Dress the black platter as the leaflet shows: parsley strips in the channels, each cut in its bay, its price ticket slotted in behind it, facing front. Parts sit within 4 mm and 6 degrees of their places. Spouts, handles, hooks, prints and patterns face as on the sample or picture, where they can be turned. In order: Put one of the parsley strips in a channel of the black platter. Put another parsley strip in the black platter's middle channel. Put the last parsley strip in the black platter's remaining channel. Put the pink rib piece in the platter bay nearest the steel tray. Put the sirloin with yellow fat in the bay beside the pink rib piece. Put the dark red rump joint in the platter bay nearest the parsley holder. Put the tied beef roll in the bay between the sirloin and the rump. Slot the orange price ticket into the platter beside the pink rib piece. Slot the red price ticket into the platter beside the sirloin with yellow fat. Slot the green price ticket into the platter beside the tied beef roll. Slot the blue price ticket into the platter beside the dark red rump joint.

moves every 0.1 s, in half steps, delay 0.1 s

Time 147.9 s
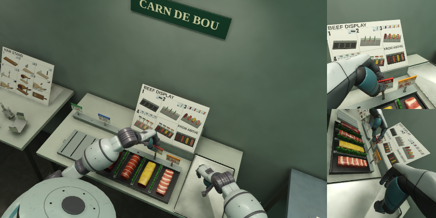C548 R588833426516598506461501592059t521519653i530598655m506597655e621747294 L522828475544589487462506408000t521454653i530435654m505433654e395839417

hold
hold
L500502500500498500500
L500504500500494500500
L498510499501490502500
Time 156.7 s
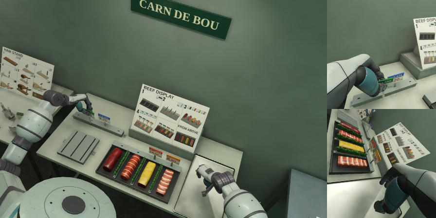C548 R588833426516598506461501592059t521519653i530598655m506597655e621747294 L423826530544589488463506407000t521453652i530434654m506432654e340814416

L600498452
L600498452
L600496452
L597498454499502498500
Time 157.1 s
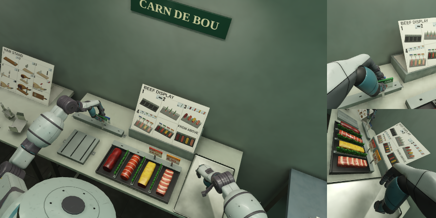C548 R588833426516598506461501592059t521519653i530598655m506597655e621747294 L444826520544589488462506407000t521453652i530434654m506432654e345819416

L598498452
L598498452
L598496452
L597496454
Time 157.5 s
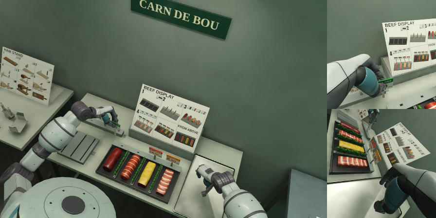C548 R588833426516598506461501592059t521519653i530598655m506597655e621747294 L464825509544589487462505408000t521453652i530434654m506432654e354824417

L598498452
L596500451
L588502451
L576506448
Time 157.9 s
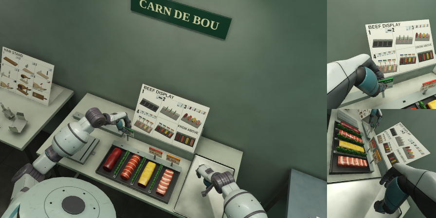C548 R588833426516598506461501592059t521519653i530598655m506597655e621747294 L484825499544589487462506408000t521453652i530434654m506432654e366829419

L563510449
L551512448
L537514454
L526512466
